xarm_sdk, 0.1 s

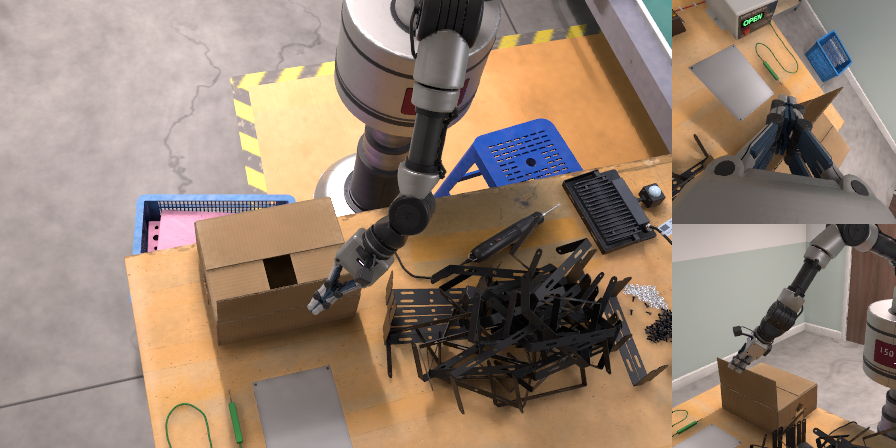R 579 -370 286, 18 -62 -77, -78 -56 27, 0. Camera 1187 -634 1681, -47 21 -86, 26 96 9
arm.set_servo_cartesian([579.1, -369.6, 286.2, 160.5, -35.7, -42.9])
arm.set_gripper_position(0)

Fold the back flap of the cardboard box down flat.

arm.set_servo_cartesian([574.2, -370.2, 274.2, 159.9, -35.2, -42.6])
